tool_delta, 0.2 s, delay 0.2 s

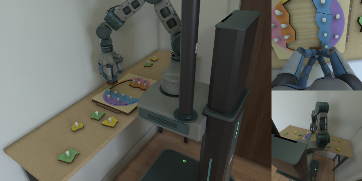R -176 568 1069, -1 100 0, -100 -1 -3, 8, tips 0 -14 157, 14 0 157, 0 14 158, -14 0 157. Base. Camera 1454, -4 52 85, 100 8 0

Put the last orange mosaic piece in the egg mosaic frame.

R445436511501500473492t500509496i490500495m500487493r512500494 B500500500
